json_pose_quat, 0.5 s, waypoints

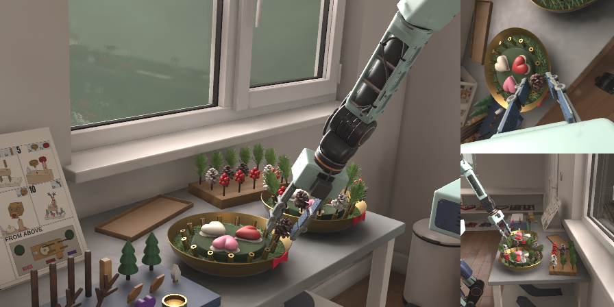R 378 240 100, 47 3 -88, -60 -73 -34, 44. Base. Camera -306 1209 596, 63 -72 -28, -74 -67 6
{"arm": {"position": [0.378, 0.240, 0.100], "rotation": [0.103, -0.903, 0.355, -0.219], "gripper": 0.044}, "base": [0.000, 0.000, 0.000]}

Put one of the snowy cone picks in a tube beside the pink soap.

{"arm": {"position": [0.394, 0.196, 0.153], "rotation": [0.088, -0.904, 0.365, -0.204]}}
